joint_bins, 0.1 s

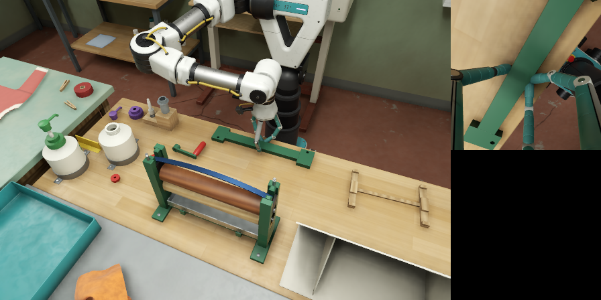R joints 88 22 -99 120 -101 84 96, 325 22 11, -1 0 -100, -100 -5 1, 24, tips 0 -32 198, 5 10 194, -6 10 194. Torso joints 291. Base. Camera 1041 282 830, -58 -33 -75, -45 89 -5

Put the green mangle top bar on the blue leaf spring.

129 128 129 128 130 129 128 34 128 128 128 128 128 128 128 128 128 128 128 128 128
